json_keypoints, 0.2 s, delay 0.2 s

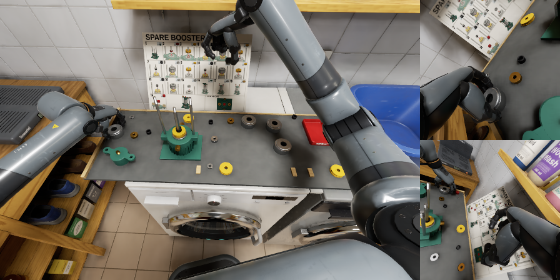R 621 -155 276, -1 0 -100, 81 58 -1, 20, tips 17 21 108, 26 71 109, 6 44 74, -13 40 66. L 645 244 39, 7 12 -99, -87 50 0, 54, tips 17 -11 124, 27 -83 125, 6 -80 125, -13 -40 66. Base. Head -12 52. Camera 124 -16 547, 61 -13 -78, -21 -98 0
{"right": {"points": [621.9, -155.3, 395.6, 605.1, -167.0, 275.7, 637.4, -143.7, 275.5], "thumb": [17.2, 21.0, 107.8], "index": [26.2, 71.2, 108.7], "middle": [5.6, 43.6, 74.4], "ring": [-13.1, 39.8, 66.4]}, "left": {"points": [636.0, 229.9, 157.9, 612.6, 262.3, 38.9, 676.7, 225.1, 39.2], "thumb": [16.9, -10.9, 123.7], "index": [26.8, -82.6, 125.1], "middle": [5.6, -80.2, 124.9], "ring": [-13.1, -40.3, 66.5]}, "base": [0.0, 0.0, 0.000], "head": [-0.210, 0.900]}

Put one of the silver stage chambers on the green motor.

{"right": {"points": [621.9, -155.3, 395.6, 605.0, -167.0, 275.7, 637.3, -143.8, 275.5], "thumb": [17.3, 21.0, 107.9], "index": [26.4, 70.9, 108.7], "middle": [5.6, 43.7, 74.1], "ring": [-13.3, 40.0, 65.8]}, "left": {"points": [636.0, 229.9, 158.3, 619.4, 258.4, 39.2, 669.9, 229.1, 39.5], "thumb": [16.8, -16.0, 123.6], "index": [26.5, -77.6, 124.7], "middle": [5.6, -79.0, 124.5], "ring": [-13.3, -40.1, 66.0]}}
